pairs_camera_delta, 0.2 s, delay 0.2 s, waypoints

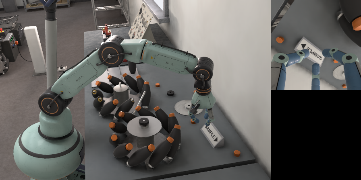R 287 125 1246, 14 80 58, -43 -48 77, 33, tips 0 -25 146, 22 12 146, -21 12 146. Base. Camera 895, -7 -86 -51

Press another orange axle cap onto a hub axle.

position x=+83 y=+44 z=-29 rotation rx=-3.9 ry=+6.2 rz=-11.3 grip=+1 thumb thumb_x=+0 thumb_y=+1 thumb_z=+0 index index_x=-2 index_y=-1 index_z=+0 middle middle_x=+1 middle_y=+0 middle_z=+0 | base forward=+0 left=+0 turn_left=+0.0
